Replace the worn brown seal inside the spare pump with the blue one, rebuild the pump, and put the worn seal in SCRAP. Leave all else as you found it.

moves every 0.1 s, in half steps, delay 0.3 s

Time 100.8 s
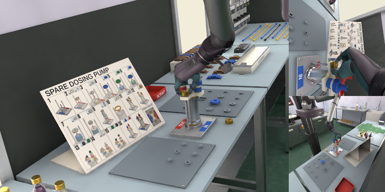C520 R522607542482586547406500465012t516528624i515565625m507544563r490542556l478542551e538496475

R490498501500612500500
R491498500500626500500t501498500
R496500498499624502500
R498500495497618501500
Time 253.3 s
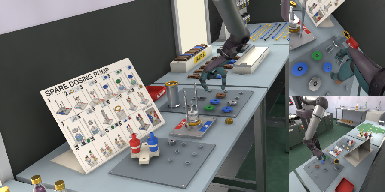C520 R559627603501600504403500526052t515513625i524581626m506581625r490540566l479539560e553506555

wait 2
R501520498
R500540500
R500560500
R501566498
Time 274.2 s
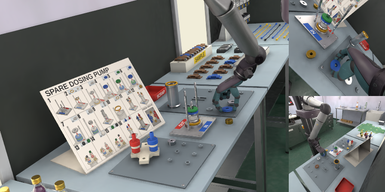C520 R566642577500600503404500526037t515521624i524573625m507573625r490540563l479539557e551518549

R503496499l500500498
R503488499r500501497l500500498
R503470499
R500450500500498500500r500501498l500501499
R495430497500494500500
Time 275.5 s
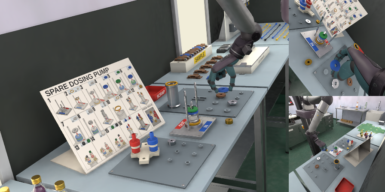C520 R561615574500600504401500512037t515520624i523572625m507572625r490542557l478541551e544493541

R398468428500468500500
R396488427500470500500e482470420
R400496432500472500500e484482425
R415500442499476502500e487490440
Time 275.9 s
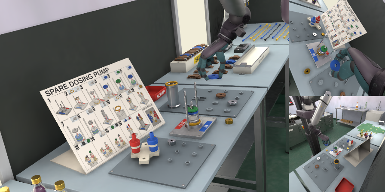C520 R551603568500600504400500495037t515520624i523572625m507572625r490542556l478542550e542482531

R435500456499482502500
R457500470
hold
R492498493500498500500
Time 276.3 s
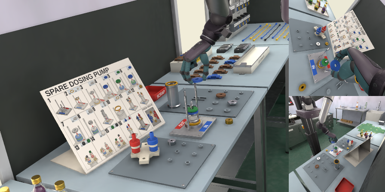C520 R534601557499600504402500479037t515520624i523572625m507572625r490542556l478542550e539478519

hold
hold
hold
R502520501
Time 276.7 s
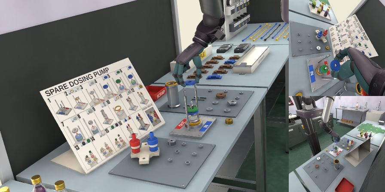C520 R529602553499600503403500475037t515520624i523572625m507572625r490542556l478542550e538477515

R502542501
R504564502
R502574501
R504570502
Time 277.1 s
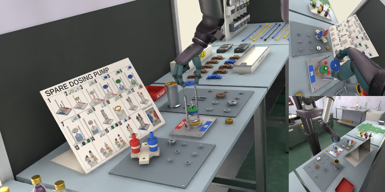C520 R528604553499600504403500474037t515520624i523572625m507572625r490542556l478542550e538480516

R502558501e494558511
R503542499
R503530499
R503524499
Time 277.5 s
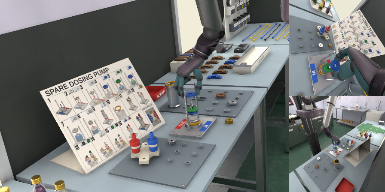C520 R528614553499600503403500474037t515520624i523572625m507572625r490542556l478542550e537487519

R504526502
R504532502
R502534501
R503530499
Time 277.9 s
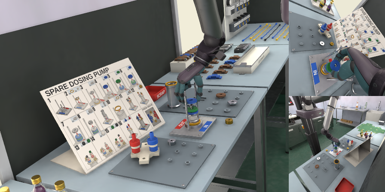C520 R528620553499600504403500474037t515520624i523572625m507572625r490542556l478542550e536494520

R502520501
R502512501
hold
hold
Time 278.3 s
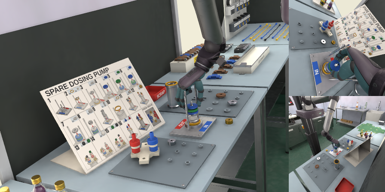C520 R528625553499600504403500475037t515520624i523572625m507572625r490542556l478542550e536498521

hold
Rt501506499i500497499m500497499
Rt500501500i500500501m500500501
Rt500498500i500502500m500502500
Rt500496500i500504500m500505500
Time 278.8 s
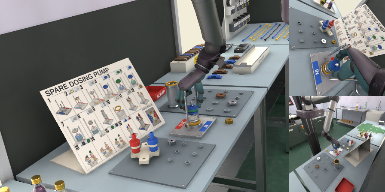C520 R528626553499600504403500475037t515520624i523572625m507572625r490542556l478542550e536499521

Rt500493500i500508500m500508500r500499502l500499501
R503498499t500495500i500506500m500506500r500497503l501498505
Rr500499506l500499504
Rr500499504l500500504
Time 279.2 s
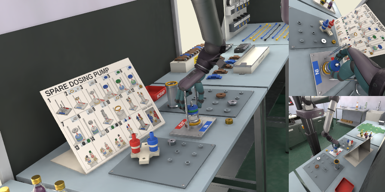C520 R528626553499600504403500475047t515515624i524577626m507577626r490542556l478542551e536499521

Rr500500503l501499504
Rr500500502
R502490501t500501500r500500502l501499503
R502476501r500500502
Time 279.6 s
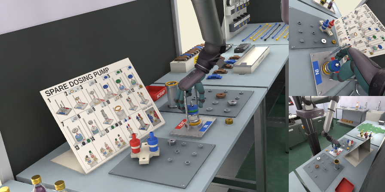C520 R528626553499600504403500475053t515513624i524580625m507580626r490540562l478541556e536499521

R502454501r500500502
R503428499r500500502e501440482
R504406500e504420477
R504390500e510408474
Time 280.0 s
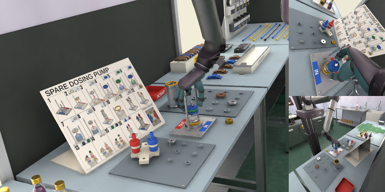C520 R528623553499600504403500475052t515513624i524580625m507580626r490540565l479539559e536496521

R520398513500504500500
R544420536500512500500
R573448563498522499500
R595474581498528499500e518494567
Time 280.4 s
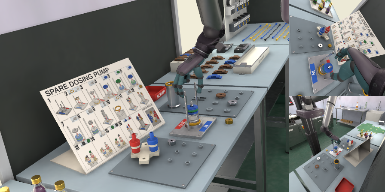C520 R529607553499600504403500475052t515513624i524580625m507580626r490540566l479539559e537483517

R607494592498532499500e520518584
R611512593500532500500e523536592
R610530592500532500500e528552599
R603550586500532500500e530566599
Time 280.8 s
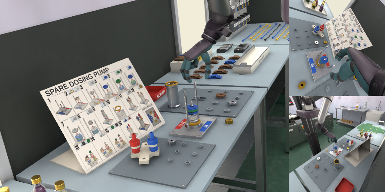C520 R542601564500600503401500488052t515513624i524580625m507580626r490540566l479539559e541479526

R596570582500532500500e534578596
R592584578500530500500e541590593
R586590572502528501500e546592587
R579588564502526501500
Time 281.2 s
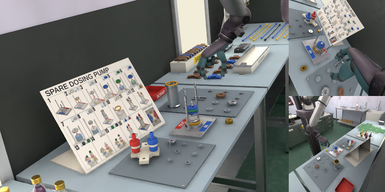C520 R558608579500600503400500506052t515513624i524580625m507580626r490540566l479539559e545489542

R567576553502522501500
R551558539500518500500
R535538528
R519520515
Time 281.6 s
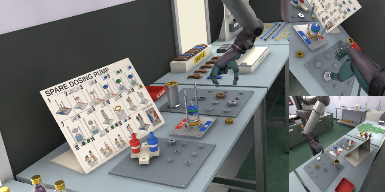C520 R571622590500600503402500521052t515513624i524580625m507580626r490540566l479539559e553503555

hold
hold
hold
hold
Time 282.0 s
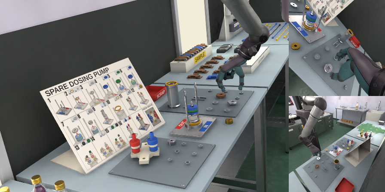C520 R575627593501600503403500525052t515513624i524580625m507580626r490540566l479539559e556507559

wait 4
R499520497
R500540496
R500560496e507552499
R501564498
R501556498
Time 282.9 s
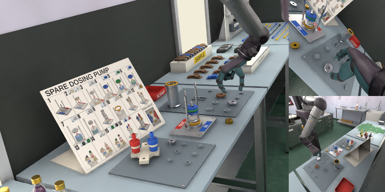C520 R575630593501600503403500525052t515513624i524580625m507580626r490540566l479539559e557509559

R501542498t500506500i500494500m500494500
R503532499t500512500i500488500m500488500
R503524499t500512500i500488500m500488500
R500516500t500501500i500499500m500499500
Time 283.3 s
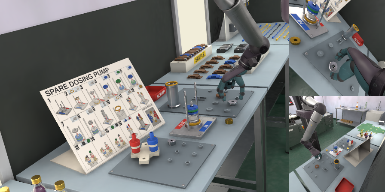C520 R575639593501600503403500525049t515515624i524579625m507579626r490540566l479539559e559517559

Rt500504499i500500499m500499499r500500499l500500499
Rt500509498i499498499m499497498r500500497l500500497
Rt501511498i499495499m499495498
Rr500500497l501501497
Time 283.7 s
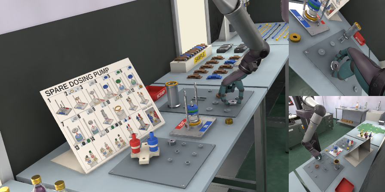C520 R575642593501600503403500525037t515520625i524571626m507572626r490540566l479539559e559519560

Rt500510498i500494499m500493498r500500497l501501498
Rl501501498
Rr500500497l500500498
R503494499
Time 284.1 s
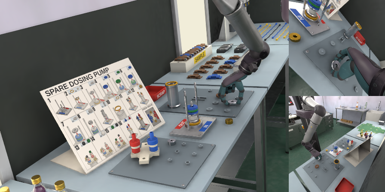C520 R575642593501600503403500525034t515522624i523571625m506572625r490540562l479540555e560520560

R503484499t501511498m500494499r500501497l500500498
R501464498
R497442496
R485422485500496500500r500501499l500501499
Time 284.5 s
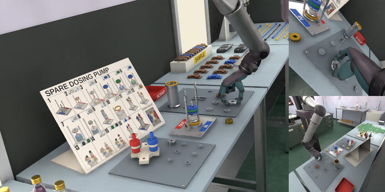C520 R575642593501600503403500526034t515522624i524570625m506572625r490540559l479540553e559519560

R469406469500490500500
R451396453500482500500e447414446
R437392440500478500500r499501499l500501499
R427390433500474500500
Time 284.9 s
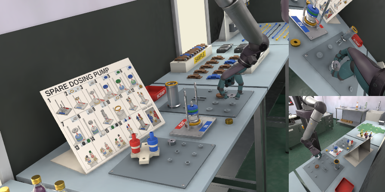C520 R573631592501600503403500524034t515522624i524570625m506572625r490541557l478541552e556510558

R424392431500474500500
R419400426500472500500
R413414418500470500500
R403436411500468500500e470428400
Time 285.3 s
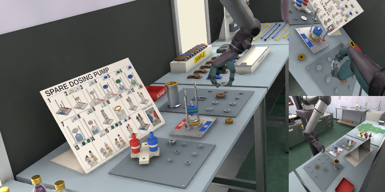C520 R562613582500600504401500511034t515522624i524570625m506572625r490542556l478542551e547494546

R397460405499466502500e471448398
R395480404497466501500e474466402
R399492409498468499500
R413498421500472500500
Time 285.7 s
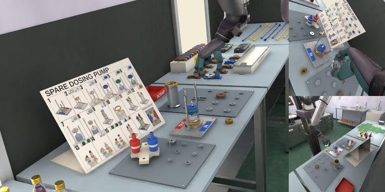C520 R549603571500600504400500496034t515522624i524570625m506572625r490542556l478542551e543483534

R433500439500478500500
R457500458499486502500
R476498478
hold
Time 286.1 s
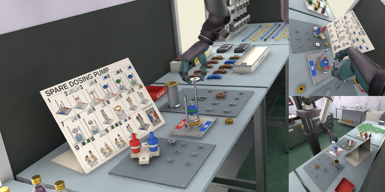C520 R532601555500600504403500477034t515522624i524570625m506572625r490542556l478542551e539478518

hold
hold
hold
hold
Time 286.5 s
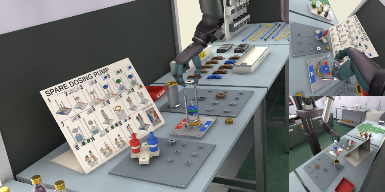C520 R528601552499600503403500474034t515522624i524570625m506572625r490542556l478542551e539477516

hold
R505500503
hold
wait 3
R503520499
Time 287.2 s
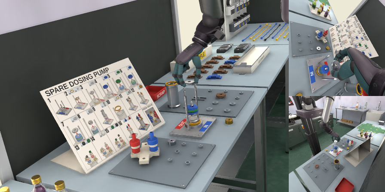C520 R528602553499600503403500474034t515522624i524570625m506572625r490542556l478542551e539477516

R503544499
R503568499
R504578500e488572514
R504570500
R505556498
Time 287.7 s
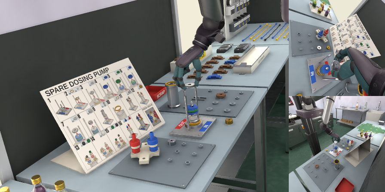C520 R528607552499600503403500474034t515522624i524570625m506572625r490542556l478542551e538482517

R503538499
R504530500
R503528499
R503530499
